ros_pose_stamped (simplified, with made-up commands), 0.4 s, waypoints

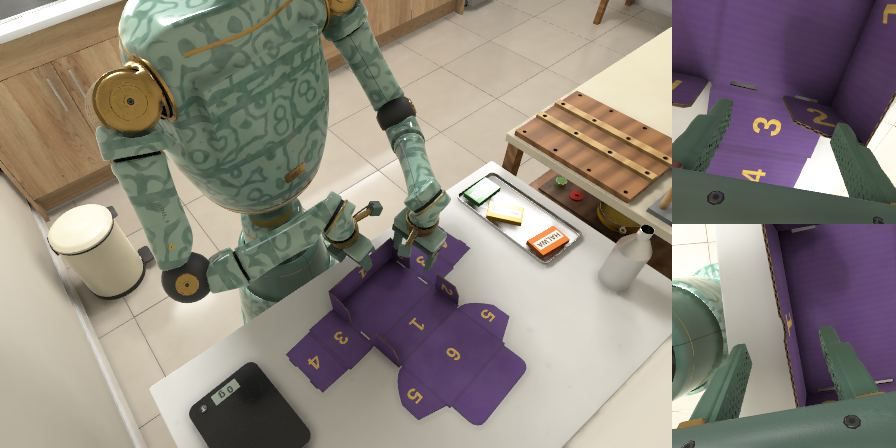R 324 -3 113, 0 27 -96, 100 -1 0, 56. L 402 107 80, -11 0 -99, -99 0 11, 80. Base. Camera 768 -446 1001, -48 42 -77, 72 69 -7
right_pose: {position: {x: 0.3238, y: -0.0031, z: 0.1130}, orientation: {x: -0.703, y: -0.698, z: -0.095, w: 0.096}}
right_gripper: {position: 0.0558}
left_pose: {position: {x: 0.4016, y: 0.1067, z: 0.0801}, orientation: {x: 0.707, y: -0.705, z: -0.040, w: 0.037}}
left_gripper: {position: 0.0800}
base: {forward: 0.0000, left: 0.0000, turn_left: 0.000}

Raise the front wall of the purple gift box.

right_pose: {position: {x: 0.3308, y: 0.0008, z: 0.0517}, orientation: {x: -0.717, y: -0.683, z: -0.096, w: 0.095}}
right_gripper: {position: 0.0439}
left_pose: {position: {x: 0.3996, y: 0.1081, z: 0.0739}, orientation: {x: 0.707, y: -0.705, z: -0.036, w: 0.032}}
left_gripper: {position: 0.0802}
